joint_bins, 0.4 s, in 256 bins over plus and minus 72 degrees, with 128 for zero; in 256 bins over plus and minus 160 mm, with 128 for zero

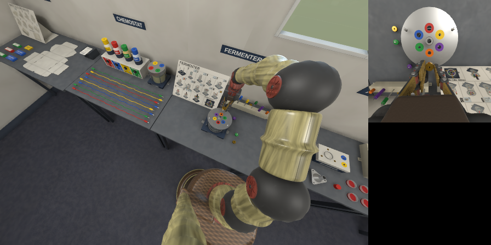R joints -15 18 28 89 0 46 -165, 593 149 976, -2 -1 -100, 0 100 -1, 24. Torso joints 252. Base. Camera 36 218 1722, 40 17 -90, 40 -92 0

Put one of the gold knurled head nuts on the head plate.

128 129 129 128 128 127 128 28 128 128 128 128
